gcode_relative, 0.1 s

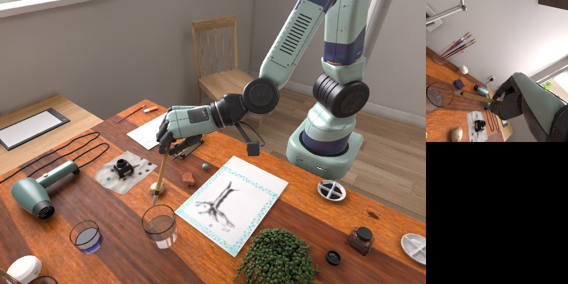R 520 -234 234, 26 -57 -78, 78 -35 52, 2, tips 17 31 124, 17 53 125, 6 44 66, -10 42 60, -22 41 54. Camera 776 118 601, -59 -49 -64, -62 79 -3

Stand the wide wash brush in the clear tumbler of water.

G91 G1 X2.0 Y2.0 Z-1.3 A-0.3 B0.3 C0.4 S0.0
